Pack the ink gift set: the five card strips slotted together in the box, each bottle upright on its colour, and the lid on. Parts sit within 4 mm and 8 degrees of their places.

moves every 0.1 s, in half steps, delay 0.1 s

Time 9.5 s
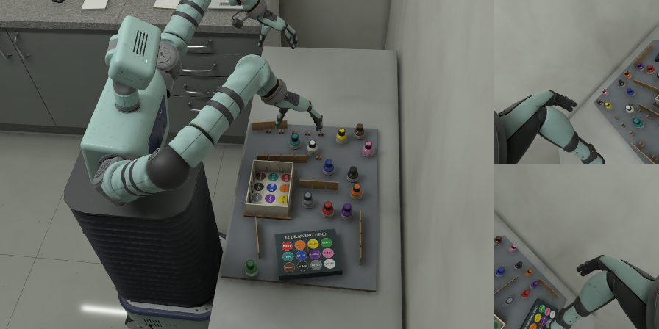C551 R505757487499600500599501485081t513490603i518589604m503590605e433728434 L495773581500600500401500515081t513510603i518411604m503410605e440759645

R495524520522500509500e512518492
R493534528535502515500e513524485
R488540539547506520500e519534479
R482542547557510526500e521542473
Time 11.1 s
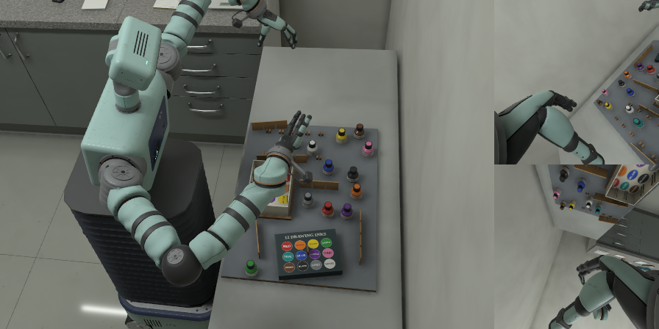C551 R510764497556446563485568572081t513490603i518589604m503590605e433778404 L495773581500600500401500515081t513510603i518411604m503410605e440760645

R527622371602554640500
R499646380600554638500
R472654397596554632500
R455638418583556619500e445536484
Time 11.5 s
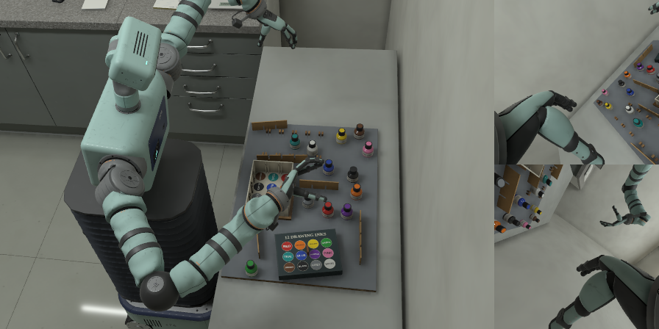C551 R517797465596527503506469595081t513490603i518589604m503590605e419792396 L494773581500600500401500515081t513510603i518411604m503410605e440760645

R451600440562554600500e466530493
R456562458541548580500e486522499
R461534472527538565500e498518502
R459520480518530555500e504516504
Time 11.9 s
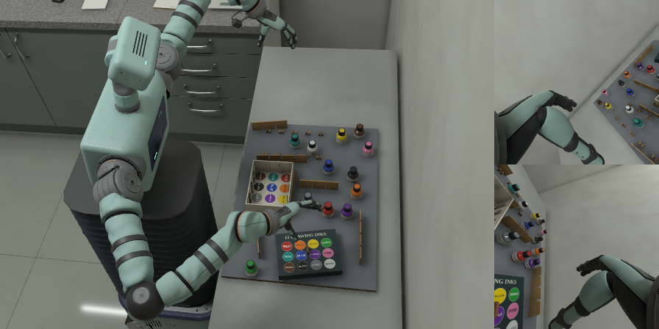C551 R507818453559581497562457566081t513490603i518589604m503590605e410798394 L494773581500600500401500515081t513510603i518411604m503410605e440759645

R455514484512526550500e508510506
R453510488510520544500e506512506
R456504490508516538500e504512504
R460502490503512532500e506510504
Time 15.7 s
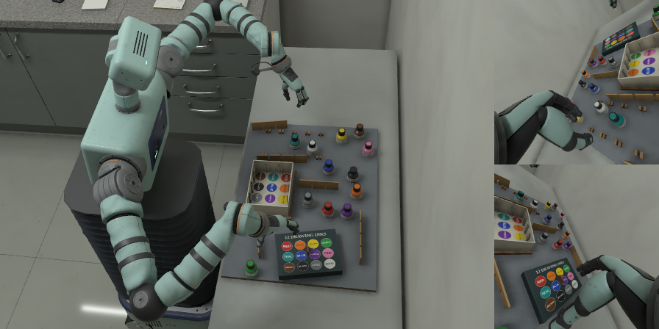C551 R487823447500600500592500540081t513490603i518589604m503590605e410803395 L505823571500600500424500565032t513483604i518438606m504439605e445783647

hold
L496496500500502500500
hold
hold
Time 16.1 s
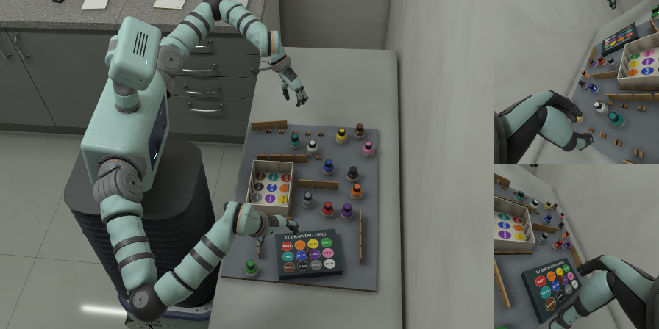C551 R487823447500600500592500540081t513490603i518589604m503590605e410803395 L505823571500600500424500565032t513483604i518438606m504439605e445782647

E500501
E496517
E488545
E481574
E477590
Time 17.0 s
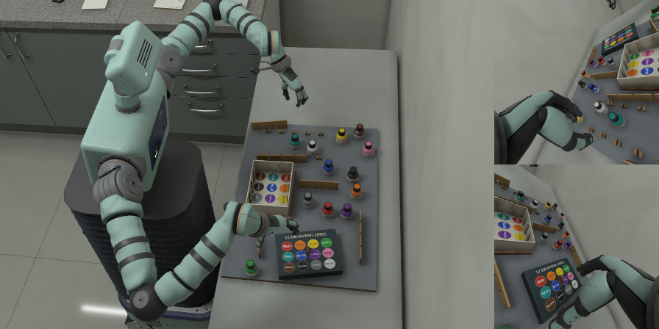C551 R487823447500600500592500540081t513490603i518589604m503590605e410803395 L505823571499600500424500565032t513483604i518438606m504439605e445783647

hold
hold
hold
hold
L497502492500506500500t500498500i500502500m500502500
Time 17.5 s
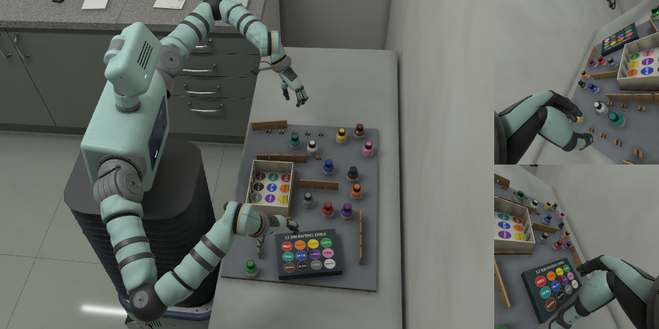C551 R487823447500600500592500540081t513490603i518589604m503590605e410803395 L505823571499600500424499565032t513483604i518438606m504439605e445783647

L493508483500514500500t500495500i500506500m500505500
L490516475500524500500m500505500
L489522467500530500500t500495500i500506500m500505500
L488524463500534498500t500496500i500505500m500505500
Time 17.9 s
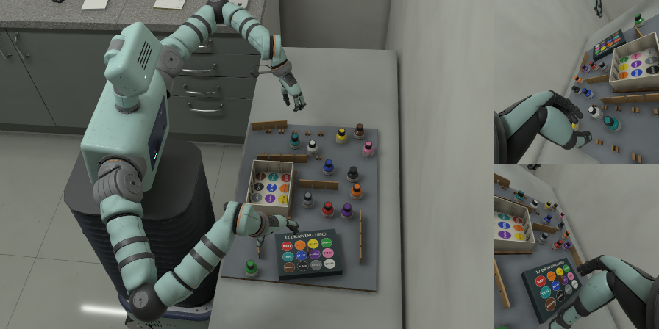C551 R487823447500600500592500540081t513490603i518589604m503590605e410803395 L504825568499600500432499573024t513479604i518443606m504442605e447785646

L486526462500536498500t500496500
L486526462500534500500t500492498i500507498m500503499
L486524462500534500500t500499500i500501500m500501500
L486524462500534500500t499500500i500499500
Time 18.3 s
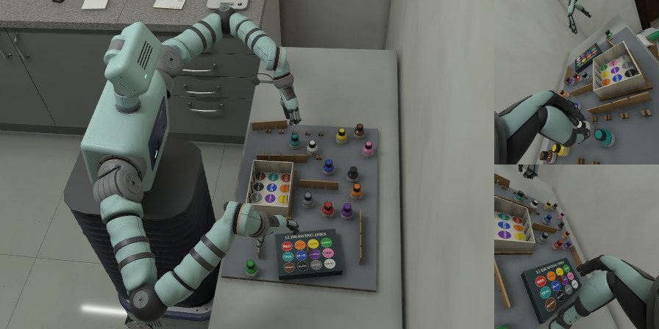C551 R487823447500600500592500540081t513490603i518589604m503590605e410803395 L501833558500600501456499590012t513473604i518450605m504447605e452793641

L486526464498534500500t500502501
L486526464498534500500
L486524462500534500500
L488524461500534500500
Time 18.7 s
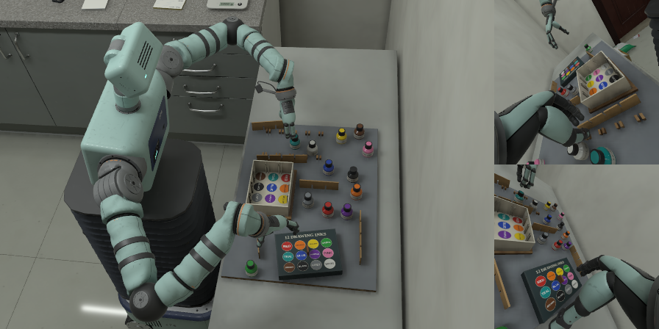C551 R487823446500600500592500540081t513490603i518589604m503590605e410803395 L499838551500600500478500598014t513474604i518448605m504447605e457800635

L488524463500534500500
L489518471500528500500
L491512481500518500500
L494504491500508498500
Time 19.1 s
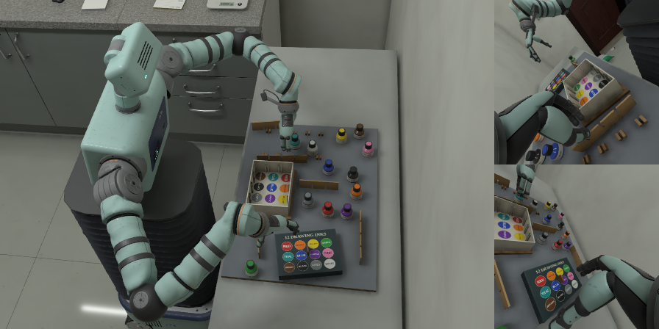C551 R487824446500600500592500540081t513490603i518589604m503590605e410803395 L497844542499600500505500600014t513474605i518447605m504447605e463806628

hold
hold
hold
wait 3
L498498502
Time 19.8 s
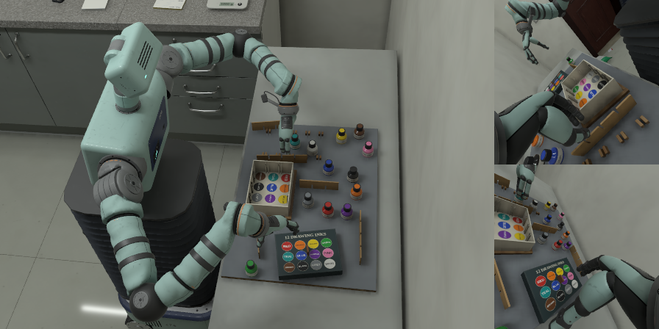C551 R487823446500600500592500540081t513490603i518589604m503590605e410803395 L497845542500600500507500600014t513474605i518447605m504447605e463807627

hold
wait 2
L498518500500502500500
L500538502
L500538502
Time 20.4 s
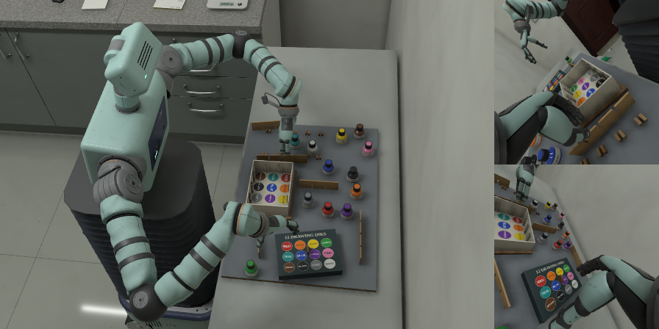C551 R487823446500600500592500540081t513490603i518589604m503590605e410803395 L497848542500600500508500600014t513474605i518447605m504447605e463808626

L498532500
L498524500
L498514502500500500500
L498508502
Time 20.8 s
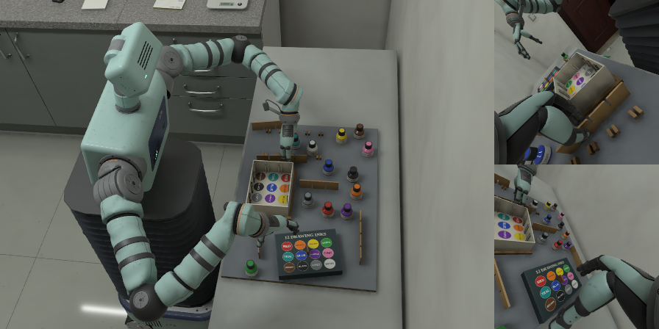C551 R487823446500600500592500540081t513490603i518589604m503590605e410803395 L497855542500600500508500600014t513474605i518447605m504447605e462812626

L498504500
hold
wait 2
Rt500505501i500495501m500494500 Lt500494500i500505500m500505500
Rt500511501i500489501m500489500
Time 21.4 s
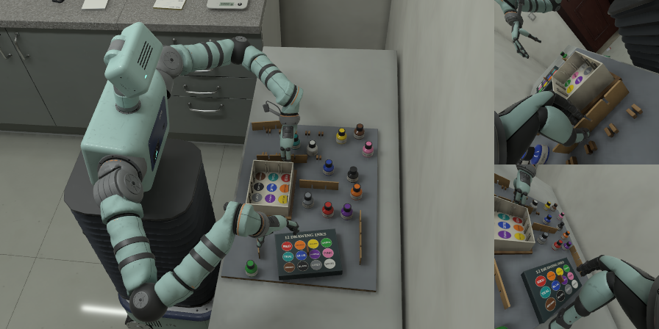C551 R487823446500600500592500540081t513490603i518589604m503590605e410803395 L497856542500600500508500600014t513474605i518447605m504447605e461813626

Ri500488501m500488500 Li500505500m500505500
Rt500512500i500488500m500488500 Lt500495500i500506500m500506500
Rt500512500i500489500m500488500 Lt500495500i500506500m500505500
Rt500512500i500489500m500488500 Lt500495500i500506500m500505500
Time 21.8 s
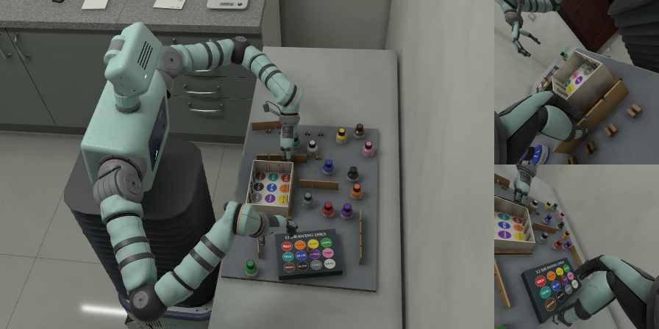C551 R487823446500600500592500540063t513501604i518576606m503577605e410803395 L497856542500600500508500600003t513468605i518453606m504453606e461813626

Rt500513500i500489500m500488500 Lt500496499i500502499m500501499
Rt500512500i500488500m500488500 Lt501492496i499504497m500502498
Rt500510500i500487500m500488500 Lt501487494i499506496m500503497
Rt500510500i500494500m500492500
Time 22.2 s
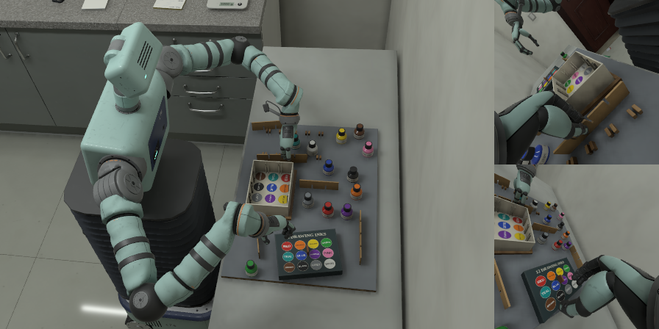C551 R487823446500600500592500540038t513513605i518564606m504565605e410803395 L497856542500600500508500600000t513468606i518456606m504455606e461813626

Rt500503500i500494500m500495500 Lt501487496i500508497m500505498
Rt500504500m500497500 Lt501489496
Rt500500499m500499500
Rt500506498i500495498m500497499
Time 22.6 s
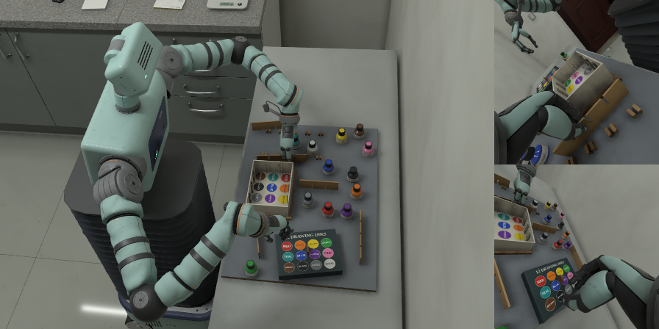C551 R487823446500600500592500540019t513523605i518555606m504555605e410803395 L497856542500600500508500600000t513466604i518455605m503455605e461813626

Rt500501500i500499500m500499500
Rt500503499i500497499m500498499
Rt501506499i500496499m500498499
Rt500500501i500502500m500500501
R507500505500504500500t500500501i500501500m500500501
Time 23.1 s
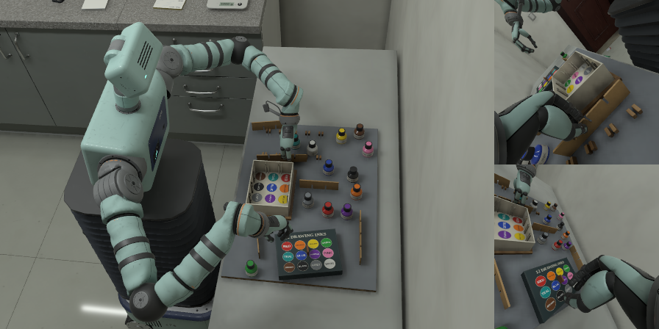C551 R487823446500600500592500540011t513527603i518550605m504552605e410803395 L497856542500600500507500600000t513466604i519456606m503455605e461813626

R524506508500508500500t499497501i500504501m500501501 L498494500
R549514512500512500500 L498488500
R572522517500518498500 L498478502
R584528521500522498500 L498460500
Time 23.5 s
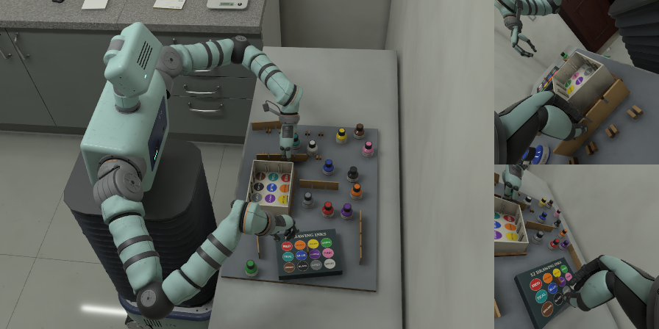C551 R491825447500600500593500536013t513526604i518552605m504552606e416805397 L497855542500600500508500600000t513466604i519456606m503455605e462813626

R587530522500522498500 L495436497
R588530520500522498500e570530560 L485426484
R586528520498522498500 L470432464
R587528522498524498500 L467452459500492500500
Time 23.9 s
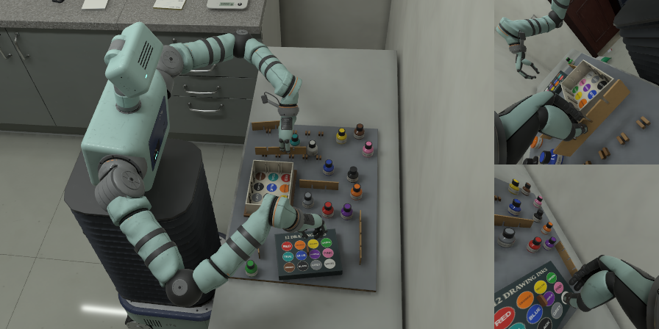C551 R513833452499600501598501519014t512526604i518553605m504552606e431810408 L496843540500600500507500600000t513466604i519456606m503455605e464806626

R589530522500524498500 L475478472498476500500
R589530522499522496500 L483492482498466498500
R589530522499522496500 L486496486498464498500
R576524518499520496500 L486498486498464498500
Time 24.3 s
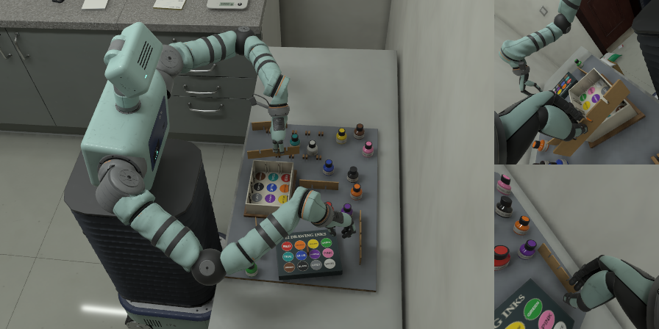C551 R533840457499600500600501502014t512526604i518553605m504552606e445812423 L491837533501600500492500600000t513466604i519456606m503455605e466802625

R557518515499516496500 L485498484498464498500
R536510508500512498500 L485496482498464498500
R514502502 L485496482498464498500
L485496482500462498500
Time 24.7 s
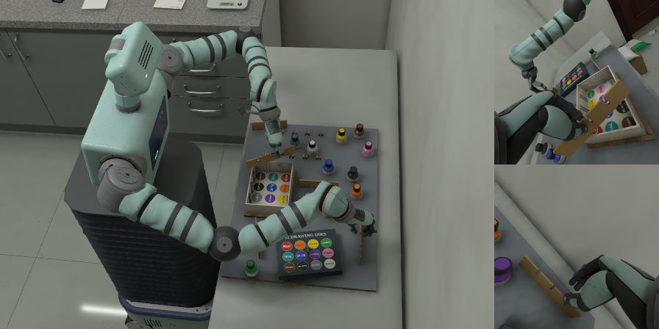C551 R545845461499600500600501490014t512526604i518553605m504552606e454810436 L488837530502600499468501595000t513466604i519456606m503455605e467802624

L485498482500462500500
L485498484500464498500
L485496484500464498500
L485496484500462498500
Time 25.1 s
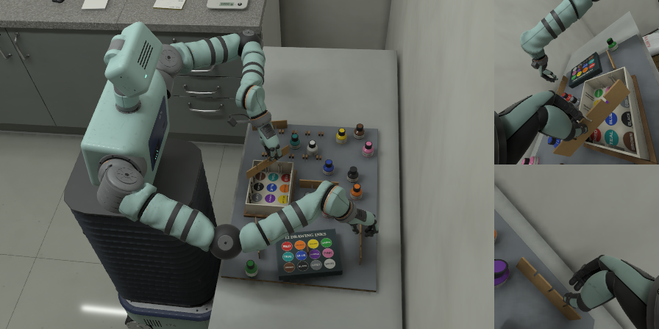C551 R547845460500600500599500489014t512526604i518553605m504552606e454809437 L485837526503600499440503580000t513466604i519456606m503455605e470802619

R496498501 L485496482500464498500
L485498482500464498500t501488496i498509496
L485498484500462498500
L485496484500462500500
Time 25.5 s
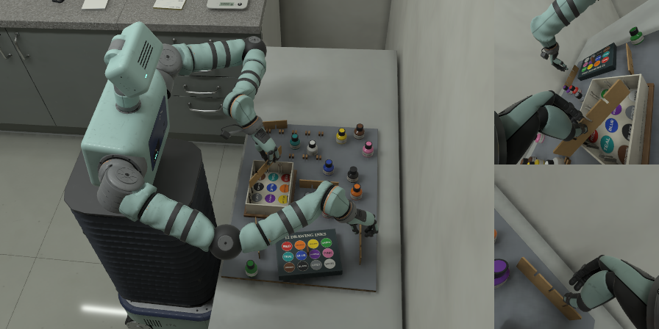C551 R547845461500600500599500489014t512526604i518553605m504552606e454810437 L483837523505600500422504563000t513466604i519456606m503455605e474802610

L485496484500464500500
L485498484502464498500
L485498482502462498500
L487496484500466498500
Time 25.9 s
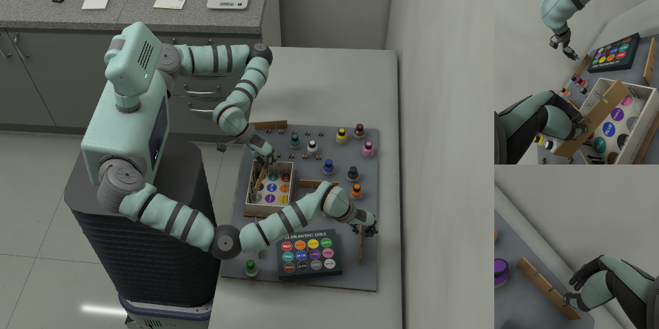C551 R547845461500600500599500489014t512526604i518553605m504552606e454810437 L480837519506600502406504535000t513467605i517456605m503456605e479799597

L490496489500476498500
L493496495500484500500
hold
hold
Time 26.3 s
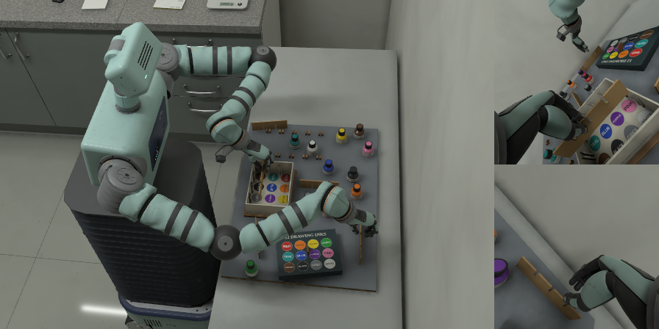C551 R547845460500600500599500489014t512526604i518553605m504552606e454810437 L478837516506600504401505516000t513467605i517456605m503456605e482792587

hold
hold
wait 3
L496496501
hold
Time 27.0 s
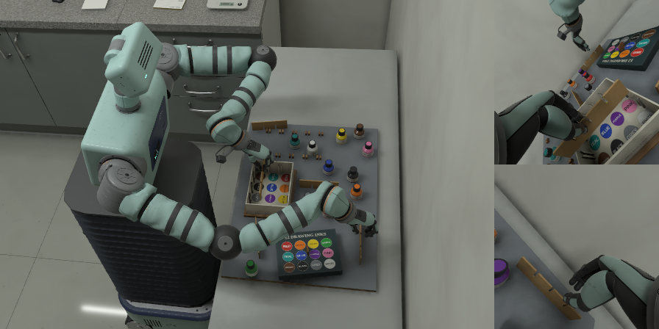C551 R547845460500600500599500489014t512526604i518553605m504552606e454810437 L478837516506600504401505515000t513467605i517456605m503456605e482792587

L496498501i500508497
hold
hold
R498516502 L496504499502504498500
R498534502498502500500 L495512497503508495500
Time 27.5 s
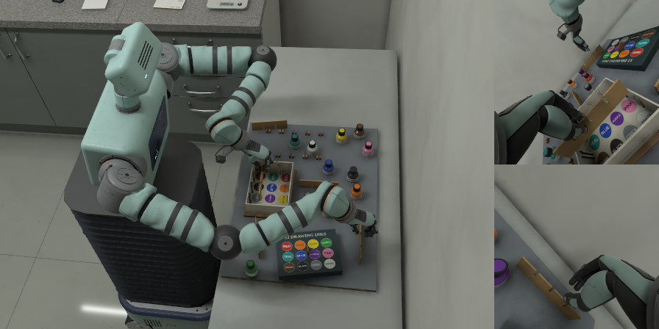C551 R547846460500600500599500489014t512526604i518553605m504552606e454810437 L478837516506600504401505516000t513466605i518456606m503456605e482791587

R498536500 L498514498
R498530500 L498512500e496524503
R496522501 L495506497e498518498
R496514501500500498500 L497498492e499510494
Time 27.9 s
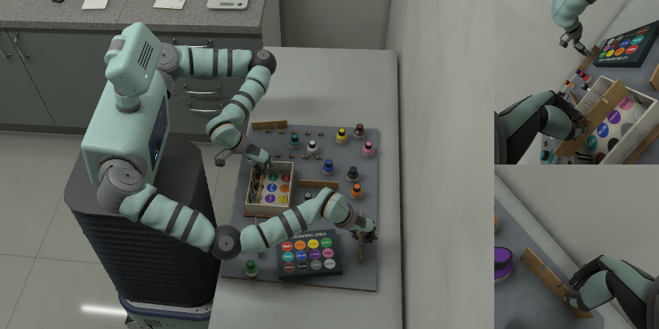C551 R547854460500600500599500488014t512526604i518553605m504552606e453813438 L478841516508600505402507519000t513466605i518456606m503456605e481795586

R496508501 L497498496498500500500
R496504503 L498502500494500501500
L499502504494500501500
L499502504494500501500
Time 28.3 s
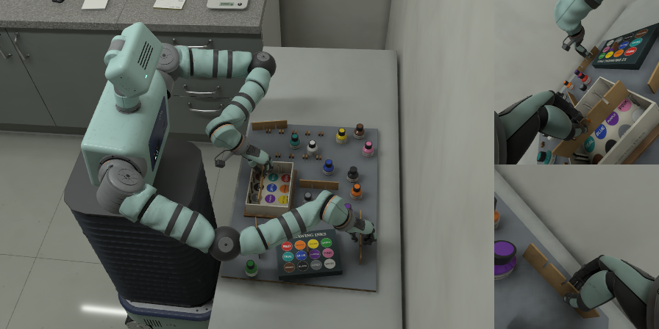C551 R547856461500600500599500488014t512526604i518553605m504552606e453814439 L478842515507600503402507519000t513466605i518456606m503456605e481798587

L496500503
L496500503
hold
hold
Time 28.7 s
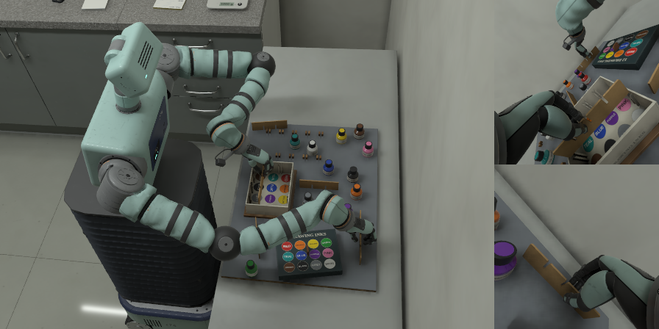C551 R547856461500600500599500488014t512526604i518553605m504552606e453814439 L478842515507600501402507519000t513466605i518456606m503456605e480799588

hold
hold
hold
R496494501
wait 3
L498502500
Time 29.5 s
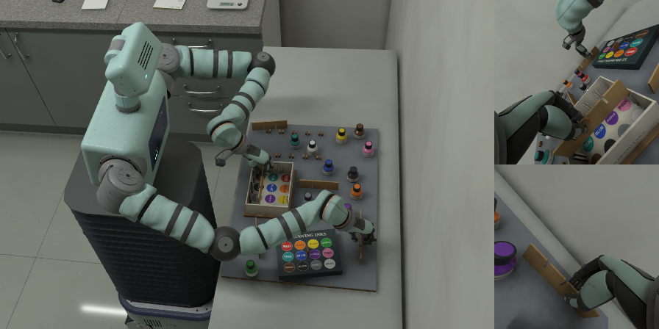C551 R547856461500600500599500488014t512526604i518553605m504552606e453814438 L478842515507600501402507519000t513466605i518456606m503456605e480799588

L498508500498500500500
L498512502
L498516502
L498522500
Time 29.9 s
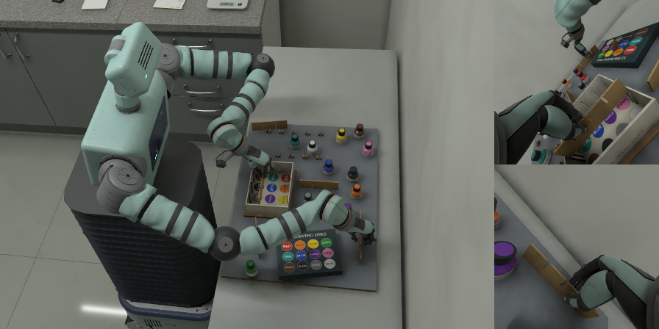C551 R547856461500600500599500488014t512526604i518553605m504552606e453814438 L478845516507600500402507519000t513466605i518456606m503456605e480801589

L496526501
L496528501
L498528500
L498522500
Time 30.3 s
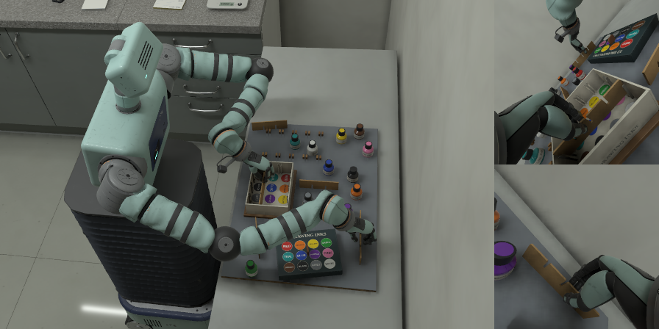C551 R547856461500600500599500488014t512526604i518553605m504552606e453814438 L478851515507600500402507519000t513466605i518455606m503456605e478806590

L498514500
L496508501
L496504501
hold
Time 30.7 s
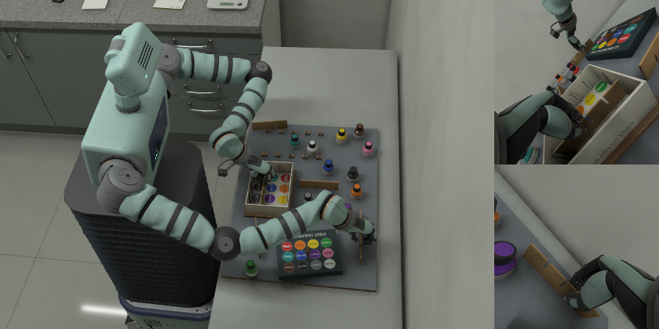C551 R547856461500600500599500488014t512526604i518553605m504552606e453814438 L478855515507600500402507519000t513466605i518455606m503456605e477809590

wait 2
Rt500505500i500495500m500494500 Lt500494498i499504498m500502499
Lt500501500i500501500m500501500
Ri500495500m500494500 Li500499500m500499500
Rt500504500i500494500m500494499 Lt500502500i500498500m500498500
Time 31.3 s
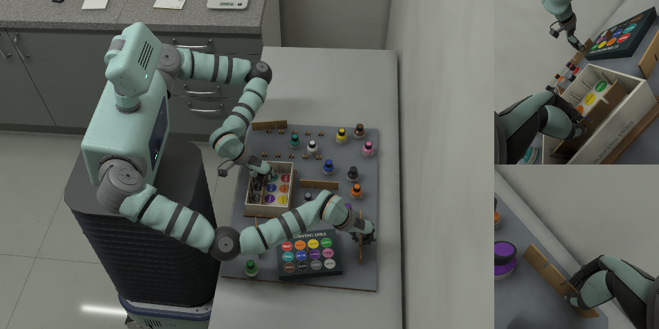C551 R547856461500600500599500488008t513529604i518550605m504549606e453814438 L478855515507600500402507519000t513467605i517455606m503455606e477810590

Rt500504500i500495500m500495499 Lt500502500i500498500m500497500
Rt500504500i500494500 Lt500503500i500497500m500497500
Rt500502499i500498499m500499499 Lt500506500i500494500m500494500
Rt501506498i500496498m500499499 Lt500505500
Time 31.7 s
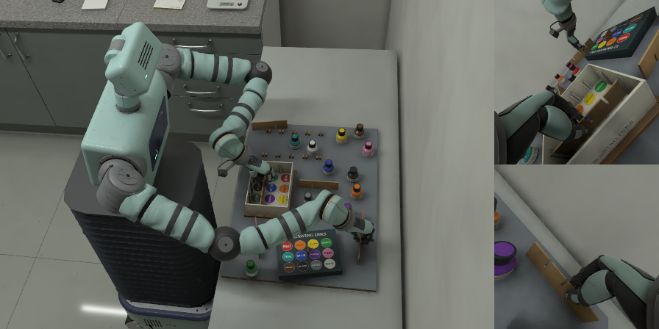C551 R547856461500600500599500488000t513531605i518545606m503544605e453814438 L478855515507600500402507519005t513469605i518452606m503452606e477810590

Rt501511496i499494497m500497499
Ri499493497m500497498 Lt500501500
Rt501511496m500495498
Rt501511496
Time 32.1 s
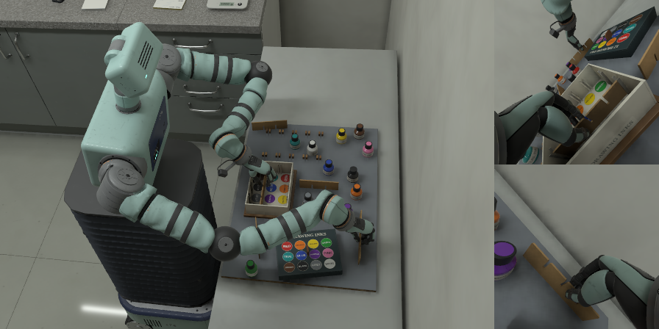C551 R547856461500600500599500488000t513532604i518544605m503544605e453814438 L478855515507600500402507519014t513474605i518447606m503448606e477810590

L498490502
Ri499493497 L498480502
R496488501 L499466504500502500500
R496474501 L499448508500506500500
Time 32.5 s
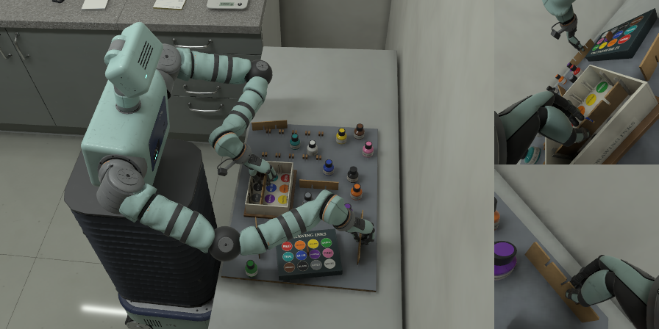C551 R547856461500600500599500488000t513533604i517544605m503543605e453814438 L478853515507600500402507519014t513474605i518447606m503447606e478808590

R498454502 L500448522500514500500
R496432503 L501470544500526500500
R484424513 L504488560500534502500
R462432530 L504494562500536502500
